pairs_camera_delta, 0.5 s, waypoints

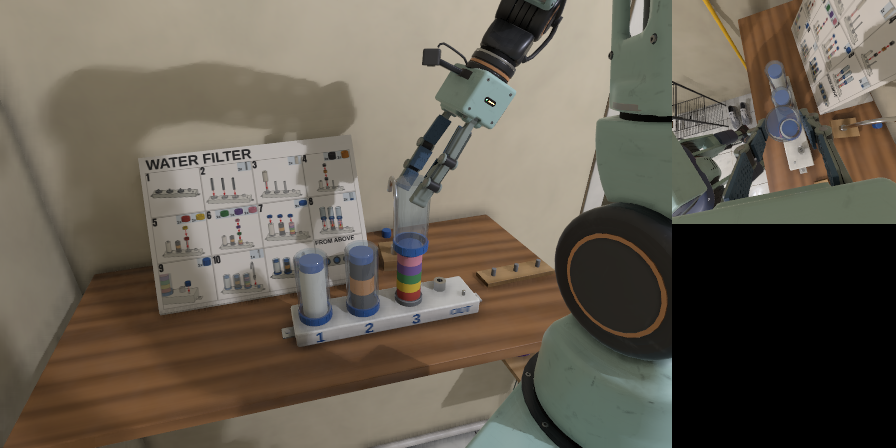R 124 -62 651, -48 81 32, -19 -46 87, 55. Base. Camera 1367, -5 -88 -47

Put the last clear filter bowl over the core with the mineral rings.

position x=+4 y=+73 z=+39 rotation rx=+0.1 ry=+0.0 rz=+0.0 grip=-10 | base forward=+0 left=+0 turn_left=+0.0
